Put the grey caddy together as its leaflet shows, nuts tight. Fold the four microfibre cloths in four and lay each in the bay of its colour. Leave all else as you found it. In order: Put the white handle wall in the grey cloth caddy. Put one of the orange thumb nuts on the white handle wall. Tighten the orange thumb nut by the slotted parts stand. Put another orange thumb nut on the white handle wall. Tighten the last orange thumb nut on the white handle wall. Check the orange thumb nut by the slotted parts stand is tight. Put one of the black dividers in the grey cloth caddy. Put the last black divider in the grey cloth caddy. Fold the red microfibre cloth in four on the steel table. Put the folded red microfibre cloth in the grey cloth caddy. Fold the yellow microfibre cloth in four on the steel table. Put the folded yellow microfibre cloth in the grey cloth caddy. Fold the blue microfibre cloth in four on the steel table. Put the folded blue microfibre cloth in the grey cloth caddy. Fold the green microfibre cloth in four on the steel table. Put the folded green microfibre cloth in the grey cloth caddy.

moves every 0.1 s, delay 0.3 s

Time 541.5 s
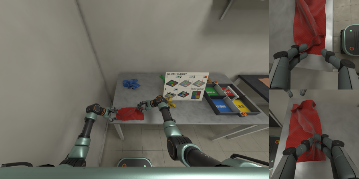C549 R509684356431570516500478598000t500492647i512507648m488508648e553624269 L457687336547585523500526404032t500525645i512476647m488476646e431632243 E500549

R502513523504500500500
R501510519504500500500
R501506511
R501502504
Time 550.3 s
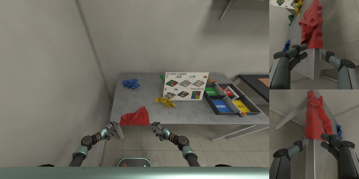C549 R540696312433540562499416554033t500475646i512524646m488524646e576628210 L459696312565543563499584445032t500525645i512476647m488476646e424628210 E500549

R501512495511500500500 L499512494512501500500
R501506497506500500500 L499506497507500500500
hold
hold
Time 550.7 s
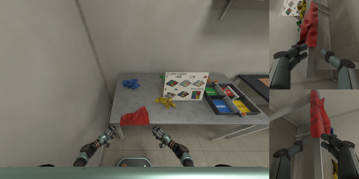C549 R541703308433527569500407536033t500475646i512524646m488524646e574629213 L458703309567528569500593463032t500525645i512476647m488476646e426629214 E500549

hold
R499500505t500495499i500505500m500505500 L501500503t500505500i500495500m500495500
R498500510 L502500508
R497501516501500500500t500496500m500504500 L503501513
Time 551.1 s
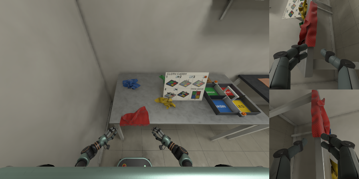C549 R541704308433524571500405531033t500475646i512524646m488524646e573630215 L458704308567523570500595469032t500525645i512476647m488476646e426630216 E500549

R498502518 L504501516
R498501520 L504501517
R497501519 L504501516
R495500519 L505501515
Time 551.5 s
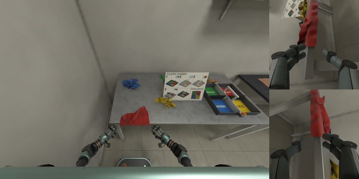C549 R540705314433523571500405531042t500470646i512529647m488529647e572631221 L459705313567523570500595469041t500530646i512471647m488471646e427631221 E500549

R494499518 L505500515
R493499517 L506499515
R492499516 L507499513
R488499511 L510499510
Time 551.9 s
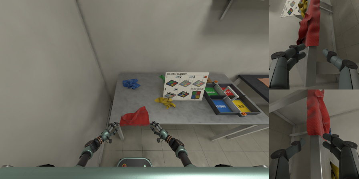C549 R538705321433523571500405531042t500470646i512529647m488529647e570632228 L461705320567523570500595469042t500530646i512471647m488471646e429632227 E500549

R484498506 L513499506
R484498501 L513498502
R488498500 L510498500
R493499499
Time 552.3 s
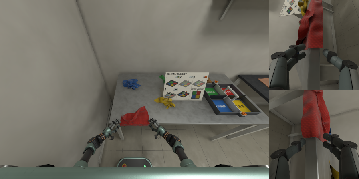C549 R534705326433523571500405531042t500470646i512529647m488529647e568633231 L464705324567523570500595469042t500530646i512471647m488471646e430632229 E500549

hold
hold
hold
R500499497 L501499497
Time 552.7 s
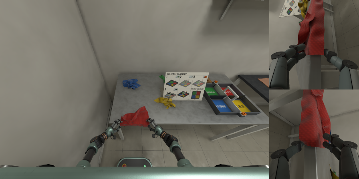C549 R530705327433523571500405531042t500470646i512529647m488529647e565633232 L468705324567523570500595469042t500530646i512471647m488471646e433633230 E500549

R500499494 L501498495501500500500
R500499491 L501496494
R501499489 L500494494
R500497490 L500493496
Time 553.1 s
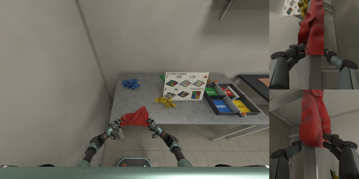C549 R530705326433523571500405531042t500470646i512529647m488529647e565633230 L468705324567523570500595469042t500530646i512471647m488471646e433633229 E500549

R500494492 L500493497
R500492494 L500492498
R500490497 L500493498
R500490497 L500492499
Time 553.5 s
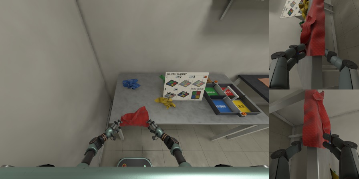C549 R530704322433523571500405531042t500470646i512529647m488529647e566633226 L468703322567523570500595469042t500530646i512471647m488471646e433632226 E500549

R500490498 L500492499
R500491498 L500493498
R500493499 L500495498
R500496499
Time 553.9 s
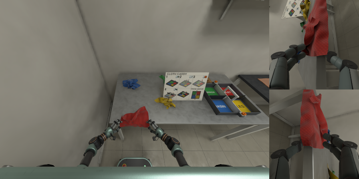C549 R530701321433523571500405531042t500470646i512529647m488529647e566632223 L468700322567523570500595469042t500530646i512471647m488471646e433632224 E500549

hold
hold
hold
R500500499t500503500i500498500m500498500 L501500499t500498500i500502500m500501500
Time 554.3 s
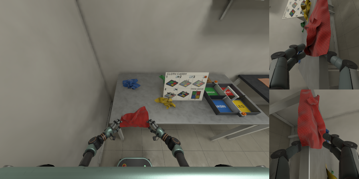C549 R530698321433523571500405531042t500470646i512529647m488529647e566632221 L468699322567523570500595469042t500530646i512471647m488471646e432632222 E500549

R500500498t500509498i500494499m500494499 L501500498t500492498i500506499m500506499
R500500497t500505500i500495500m500495500 L500500498t500495500i500505500m500504500
R500501497t500502500i500498500m500498500 L500500497500499500500t500496500i500505500m500504500
R500501497t500508498i500494499m500494499 L500501497t500498501i500504501m500503501
Rt500504500i500496500m500496500 Lt500496500i500505500m500504500
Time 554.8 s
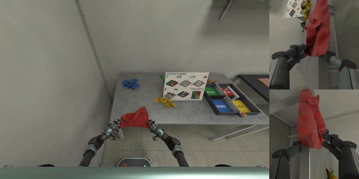C549 R530699321433523571500405531032t500476645i512525646m488525646e566632221 L468699322567523570500595469033t500525645i512475646m488475646e432632222 E500549

R500500497i500496500m500496500 L500501498t500496500m500504500
Rt500502501i500497501m500497501 L500501498t500495500i500505500m500505500
R500501497i500496501m500496501 L500501497i500504500m500504500
R500501498500501501500t500504500i500496500m500496500 Lt500496500i500505500m500504500
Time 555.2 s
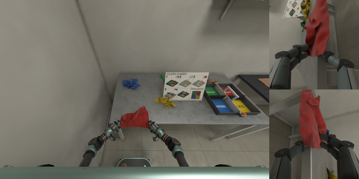C549 R530699320433523571500405531024t500480645i512521646m488521646e566632220 L468699321567523571500595469025t500521645i512480647m488478646e433632221 E500549

R499501497t500504500i500495500m500495500 L500500497500500499500t500496500i500504500m500505500
Rt500504499i500496499m500496499 L500500498t500498499i500502499m500501499
R500500498t500501500i500497500m500497500 Lt500491497i500507498m500507498
Rt500506498i500495498m500495498 Lt500498499i500502499m500501499
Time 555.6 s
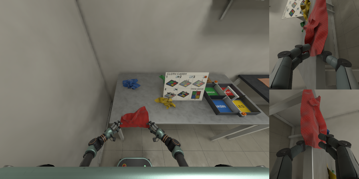C549 R530700319434523571501405531016t500483645i512517647m488517647e566632220 L468700320567523571500595469016t500517645i512485647m488483646e433632221 E500549

Rt500499500i500501500m500501500 Lt500492497i500506498m500506498
Rt500505498i500495498m500495498 Lt500504502i500498501m500499501
Rt500498501i500501501m500501501 Lt500499500i500502500m500501500
Rt500502501i500497501m500497501 Lt500500503i500501502m500500502
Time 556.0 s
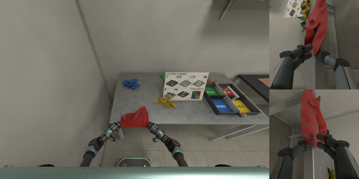C549 R530700319434523571501405531009t500487644i512513646m488513646e566632220 L468700320567522571501595469007t500512644i512488645m488487645e433632221 E500549

Ri500498501m500498501 Lt500498501i500503501m500502501
Rt500503501i500496500m500496500 Lt500498501i500503501
Rt500504500i500495500m500495500 Lt500496500i500505500m500504500
Rt500504500 Lt500496500i500505500m500504500
Rt500505500i500496500m500496500 Lt500496500i500506500m500504500
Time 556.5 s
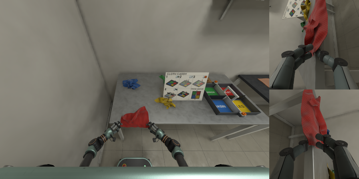C549 R530700319434523571501405531004t500489645i512510646m488510646e566632220 L468700320567522571501595469003t500510645i512491647m488489646e433632221 E500549

Ri500495500m500495500 Lt500495500i500506500m500505500
Rt500505500i500495500m500495500 Lt500494500i500506499m500505500
Rt500506500i500494500m500494500 Lt500498499m500506500
Rt500504498i500496498m500497498 Lm500507499
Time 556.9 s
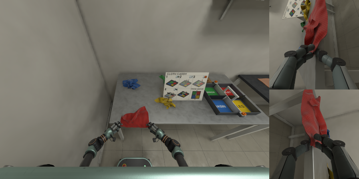C549 R530700319434523571501405531000t500492646i512507647m488507647e566632220 L468700320567522571501595469000t500508646i512495648m488491647e433632221 E500549

Rt500510495i500491496m500492496 Lt500495498m500503499
Rt500515492i500486494m500487494 Lt500489496i500507497m500505497
Rt500517492i500485494m500486494 Lt500484493i500511495m500509495
Lt500482491i500513493m500511494
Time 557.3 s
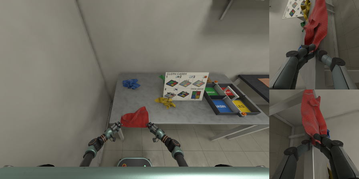C549 R530700319434523571501405531000t500493647i512506648m488505647e566632220 L468700320567522571501595469000t500509647i512496648m488495648e433632221 E500549

hold
Lt500486493i500512494
hold
hold
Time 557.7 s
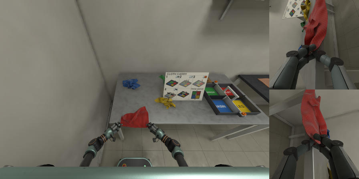C549 R530700319434523571501405531000t500493646i512506648m488502647e566632220 L468700320567522571501595469000t500502645i512497647m488499645e433632221 E500549

Rt500519490i500483492m500487494 Lt500484492i500514493m500508496
Rt500524487i500480490m500484492 Lt500480488i500518491m500512494
Ri500479489m500483491 Lt500479488
Rt500524486 Li500519490
Lt500480488
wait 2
R500489502496499500500 L500489501496500500500
R500478504492499500500 L500478503491501500500
R501467506488500499500 L500468504488501501500
R500463506486500499500 L500463505486500501500
R500459508485500500500 L500459506485500500500
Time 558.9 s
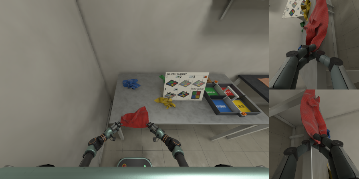C549 R530696320433526569500407536000t500493646i512506648m488502647e567631217 L468696321567527569500593464000t500502645i512497647m488499645e432631218 E500549

R501458507484500501500 L500458506484500499500
R501458506484500501500 L500458505484500499500
R500459505484500500500 L500459505484500500500
R500457504484500500500 L500457505484500500500
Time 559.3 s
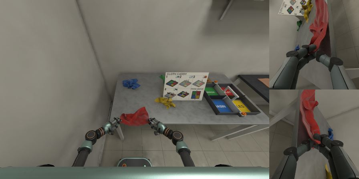C549 R530680323433541562500416555000t500493646i512506648m488501647e570630212 L468680323567541562499584445000t500502645i512497647m488499645e429630213 E500549

R500457504483500500500 L500457504484500500500
R500458504484500501500 L500458503484500500500
R500458504484500501500 L500459504484499500500
R500458501484500500500 L500458501484499500500
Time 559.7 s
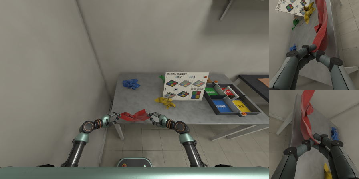C549 R530664325433554551499431572000t500494646i512506648m488501646e574630215 L468664325567554551499569428000t500502645i512497647m488499645e424630216 E500549

R500460497484500500500 L500460498484500499500
R499459495484500500500 L500459496484500499500
R499461493484500500500 L500460494484500500500
R500471487485500500500 L500471486485501500500
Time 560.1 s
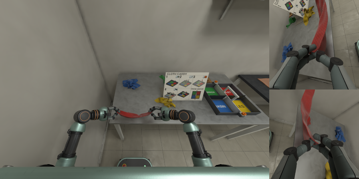C549 R530647325434564538500448586000t500494646i512506648m488501646e578631226 L468648325567564538500552414000t500502645i512498647m488499645e420630226 E500549

R500482479486500501500 L500482478486501500500
R500493474489500501500 L501494474489500500500
R500500475493500500500 L501500475493500500500
R500502483 L500502483
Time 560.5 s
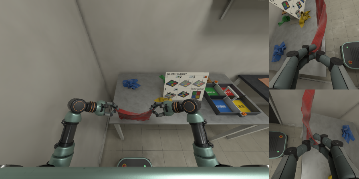C549 R530636320434570526500466594000t500494646i512506648m488501646e580630234 L468636321567570525499534406000t500502645i512498647m488499645e417630234 E500549

L500501493
hold
L500500501499500500500
hold
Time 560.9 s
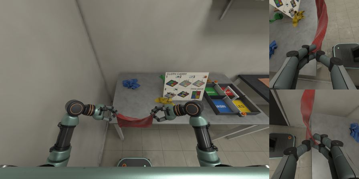C549 R530636313434572520500474596000t500494646i512506648m488501646e582630233 L468636313567572519500526404000t500502645i512498647m488499645e415629233 E500549

hold
hold
hold
R500499498 L500499499
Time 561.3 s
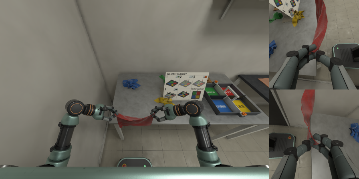C549 R530636313434572520500474596000t500494646i512506648m488501646e582630232 L468636313567572519500525403000t500502645i512498647m488499645e415629232 E500549

hold
L500499499
hold
hold
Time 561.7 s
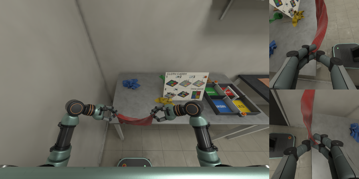C549 R530636313434572520500474596000t500494646i512506648m488501646e583630232 L468636313567572519500525403000t500502645i512498647m488499645e415629232 E500549

R500501498 L500501498
R500508498499500501500 L500508498
R501517498 L499517498
R501525497 L499525497
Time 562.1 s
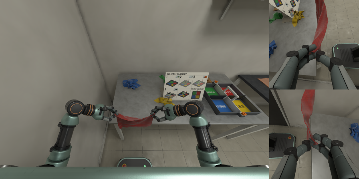C549 R530636313434572520500474596000t500494646i512506648m488501646e583630232 L468636313567572519500526403000t500502645i512498647m488499645e415629232 E500549

R502529497 L499528497501500499500
R501529501 L499528502
R501525508 L499524510
R501519519 L500518520
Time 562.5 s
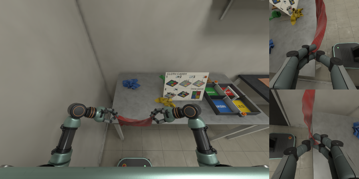C549 R531645312433572519500475597000t500494646i512506648m488501646e581630227 L468646312567572519500526403000t500502645i512498647m488499645e417629227 E500549

R501513528 L500513528
R500510532501500500500 L500510531
R500509532 L500509532502500501500
R500506530503500500500 L500506530503500500500
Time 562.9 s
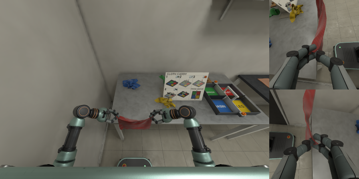C549 R531654319433572519500475597000t500494646i512506648m488501646e577631231 L468654320568571519500526403000t500502645i512498647m488499645e421631232 E500549

R500504530505500500500 L500504530505499500500
R500504531505500500500 L500503531505499500500
R500504532505501500500 L500503531505500501500
R501505531505501499500 L500505531505500501500
